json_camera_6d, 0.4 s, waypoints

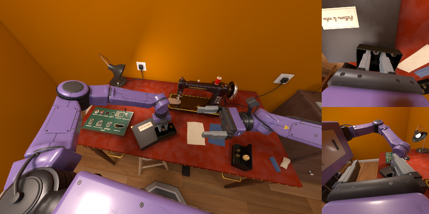R 155 53 422, -100 1 8, 4 -78 63, 94. L 12 128 700, 7 73 68, 96 -23 14, 28. Base. Camera 693, 0 -63 -78
{"right": {"position": [0.155, 0.053, 0.422], "rotation": [-0.070, -0.628, -0.775, 0.043, -0.778, 0.626], "gripper": 0.094}, "left": {"position": [0.012, 0.128, 0.700], "rotation": [-0.262, -0.649, 0.715, 0.962, -0.231, 0.143], "gripper": 0.028}, "base": [0.000, 0.000, 0.000]}

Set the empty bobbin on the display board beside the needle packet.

{"right": {"position": [0.155, 0.053, 0.422], "rotation": [-0.071, -0.627, -0.776, 0.044, -0.779, 0.626], "gripper": 0.094}, "left": {"position": [0.013, 0.136, 0.708], "rotation": [-0.262, -0.649, 0.714, 0.962, -0.231, 0.143], "gripper": 0.028}, "base": [0.000, 0.000, 0.000]}
